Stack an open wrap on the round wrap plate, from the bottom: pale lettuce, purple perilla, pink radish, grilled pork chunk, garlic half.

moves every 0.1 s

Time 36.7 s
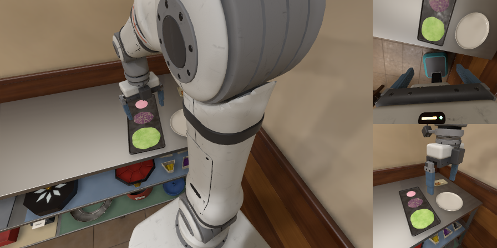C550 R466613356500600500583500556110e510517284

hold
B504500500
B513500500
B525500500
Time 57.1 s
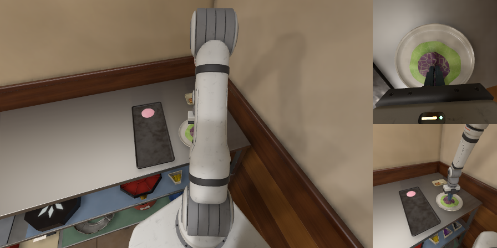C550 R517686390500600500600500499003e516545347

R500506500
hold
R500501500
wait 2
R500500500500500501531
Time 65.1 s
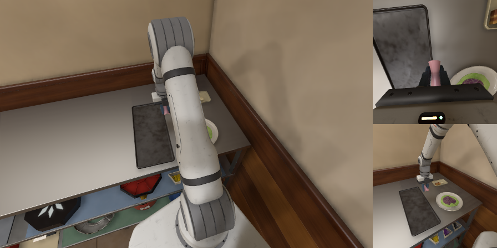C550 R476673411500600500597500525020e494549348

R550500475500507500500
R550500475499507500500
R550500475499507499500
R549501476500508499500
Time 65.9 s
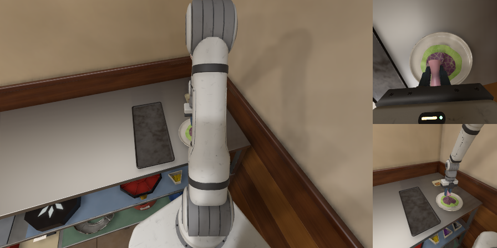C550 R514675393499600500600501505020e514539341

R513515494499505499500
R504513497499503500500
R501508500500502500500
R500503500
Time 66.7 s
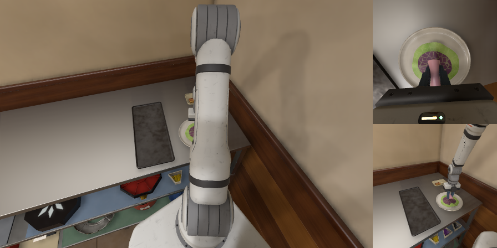C550 R517681391500600500600500499020e516542344

R500510500
R500512500
R500511500
R500508500
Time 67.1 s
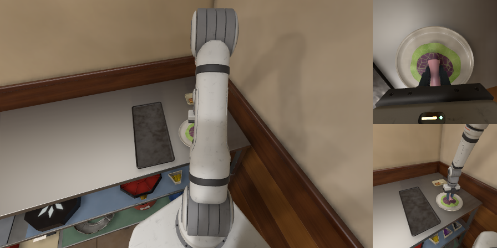C550 R517685391500600500600500499020e516545347

R500505500
hold
R500500500
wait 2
R500500500500500500540
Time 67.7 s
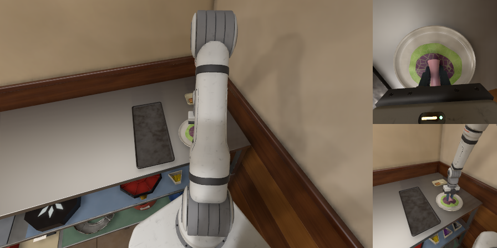C550 R517687391500600500600500499020e516546348

R500500500500500500540
R500500500500500500540
R500500500500500500540
R500500500500500500540
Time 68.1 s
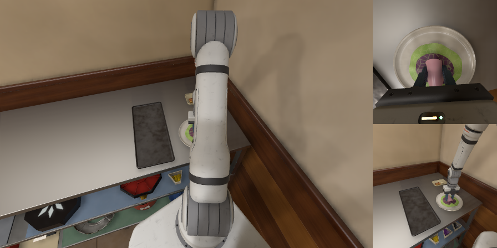C550 R517687391500600500600500499041e516546348

R500500500500500500540
R500499500500500500538
R500498500
R500489500
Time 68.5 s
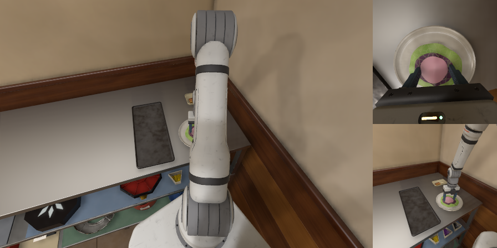C550 R517686391500600500600500499077e516546348

R500481499
R500484499
hold
hold
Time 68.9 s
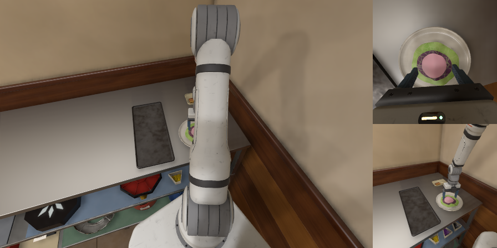C550 R517681391500600500600500499088e516542345

R500500500
R500498500500500500471
R500490502
R500482506
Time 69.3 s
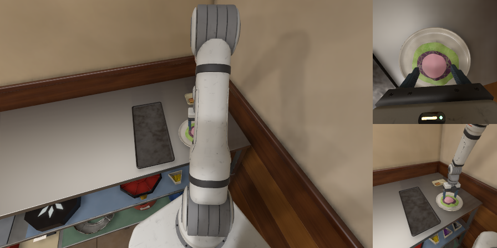C550 R517680391500600500600500499076e516542344

R498478519500498500500
R497481533500496500500
R495488546500494500500
R494495552500493500500
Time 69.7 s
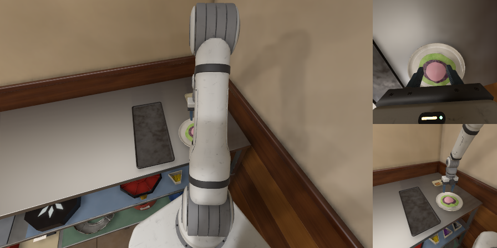C550 R516672403500600500600500504059e515542344

R494498555500492500500
R494500556500492500500
R494500556501492500500
R494501556501492500500
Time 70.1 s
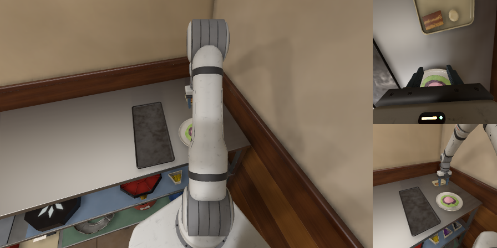C550 R513672426500600499599500515059e514553355

R494503556501492500500
R495506554500492500500
R496512546500492500500
R496518536501492500500
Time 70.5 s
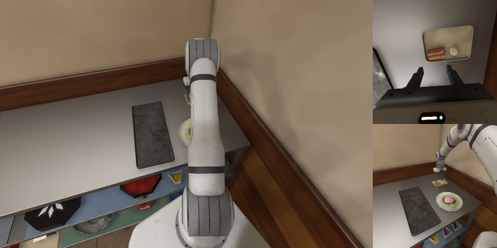C550 R511674447500600499597500526059e513571366

R497521521501493500500
R499519510501495500500
R500513503501497501500
R500508501501498501500
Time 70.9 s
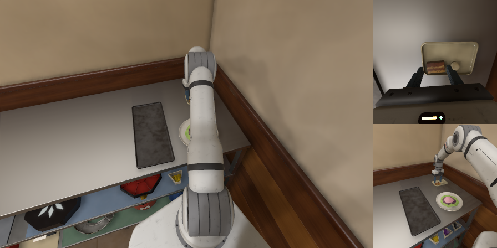C550 R510682453500600500594500534059e512581371

hold
hold
hold
R501500499
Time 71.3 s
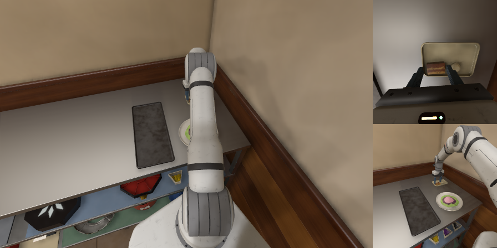C550 R510683453500600500594500534059e512581371

R502501499
R503502498
R502504498
R501504499
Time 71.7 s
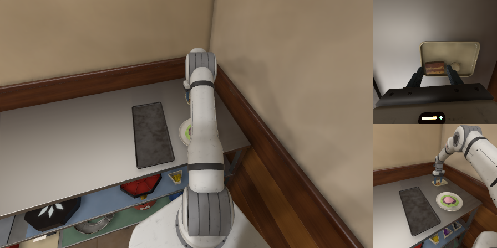C550 R511684453500600500594500534059e513581371

R500504500
R500504500
R500504499
R500504499
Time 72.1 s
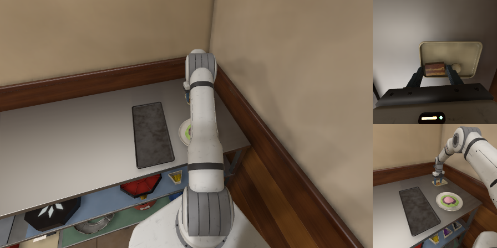C550 R511685453500600500594500534059e513582371

R500504500
R500504500
R500500500
hold
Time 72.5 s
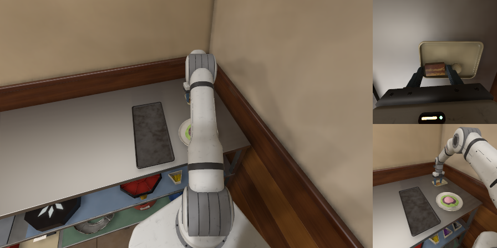C550 R511686453499600500594501534059e513582371

hold
hold
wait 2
R500500500500500499497
R500499500
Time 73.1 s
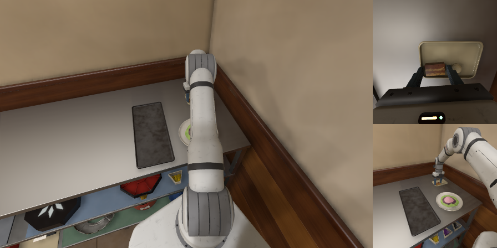C550 R511686453500600500594500534059e513582371

hold
R500500500500500500497
hold
R500500500500500500497
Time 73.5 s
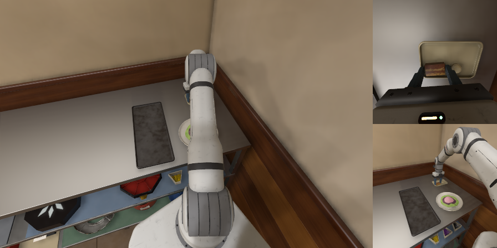C550 R511686453500600500594500534051e512582371

hold
R500499500500500500497
hold
R501500500500500500497
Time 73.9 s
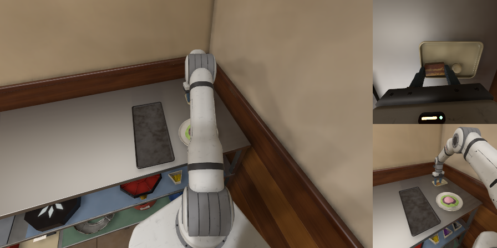C550 R511686453500600500594500534047e512582371

hold
R500500500500500500497
hold
R500498500
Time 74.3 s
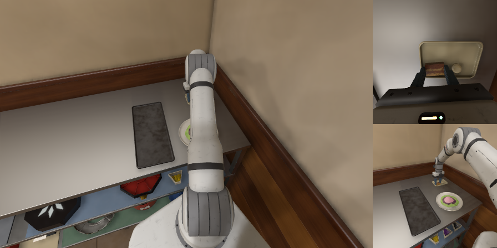C550 R511686453500600500594500534046e512582371

R500490499
R500480497
R501471489
R502468479
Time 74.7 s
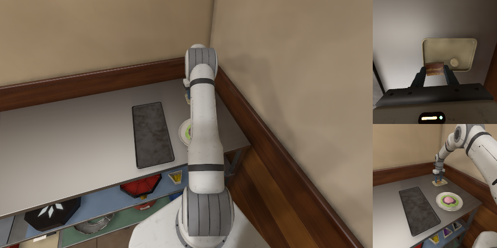C550 R511677450500600500594500534045e513576369

R504474464
R504485451
R505494444
R505498443500500500497
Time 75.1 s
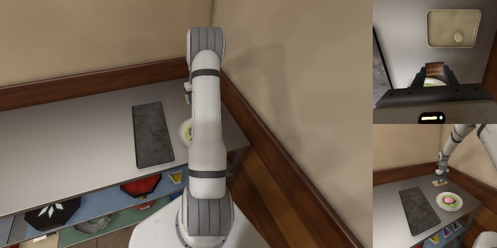C550 R513672430500600501594499534045e513558358

R506500443
R505501443
R505501443
R505502445
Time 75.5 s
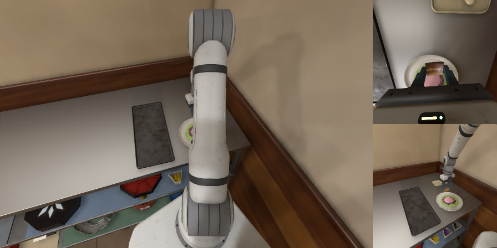C550 R515673407500600501594499534044e515545347

R505505451499500500500
R504510459
R502514473
R501515484
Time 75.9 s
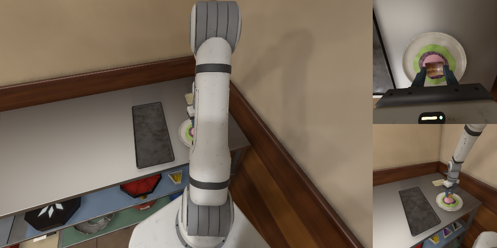C550 R517677393500600501594500534044e515540342

R501512494
R501508498
R500504500
hold
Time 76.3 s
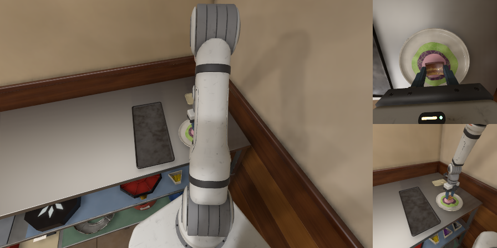C550 R517680392500600500594500534044e516542344

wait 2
R500501500
R500503500
R500505500
R500506500
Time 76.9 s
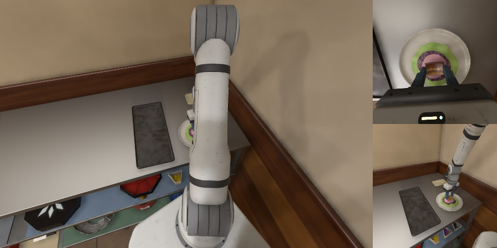C550 R517681392500600500594500534044e516542344

R500506499
R500506499
R500506500
R500506500
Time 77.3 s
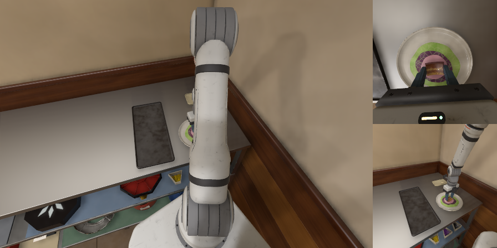C550 R517684392500600500594500534044e516544346

R500506500
R500506500
R500507500
R500499500
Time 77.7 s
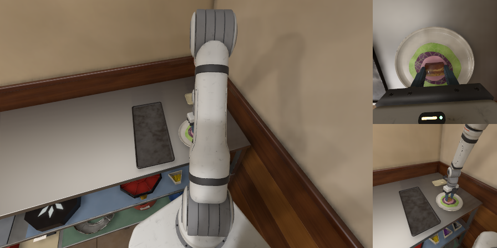C550 R517686392500600500594500534045e516545348

hold
hold
hold
hold
